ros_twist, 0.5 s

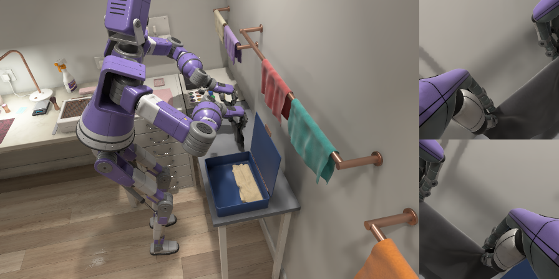R 494 -67 893, 27 4 -96, 95 15 27, 0, tips 15 39 124, 22 52 125, 4 52 125, -13 47 121. L 492 101 892, 27 -5 -96, -95 15 -27, 0, tips 15 -37 124, 21 -52 125, 4 -52 125, -12 -51 121. Base. Camera 232 -1137 1757, 8 75 -65, 99 -16 -6

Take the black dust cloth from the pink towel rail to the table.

right_twist: {linear: {x: 0.005, y: 0.001, z: -0.051}, angular: {x: 0.00, y: 0.00, z: 0.00}}
right_gripper: {position: 0.000}
right_thumb: {thumb_x: 0.000, thumb_y: 0.000, thumb_z: 0.000}
right_index: {index_x: 0.000, index_y: 0.000, index_z: 0.000}
right_middle: {middle_x: 0.000, middle_y: 0.000, middle_z: 0.000}
right_ring: {ring_x: 0.000, ring_y: 0.000, ring_z: 0.000}
left_twist: {linear: {x: 0.005, y: 0.001, z: -0.052}, angular: {x: 0.00, y: 0.00, z: 0.00}}
left_gripper: {position: 0.000}
left_thumb: {thumb_x: 0.000, thumb_y: 0.000, thumb_z: 0.000}
left_index: {index_x: 0.000, index_y: 0.000, index_z: 0.000}
left_middle: {middle_x: 0.000, middle_y: 0.000, middle_z: 0.000}
left_ring: {ring_x: 0.000, ring_y: 0.000, ring_z: 0.000}
cmd_vel: {linear: {x: 0.000, y: 0.000}, angular: {z: 0.000}}
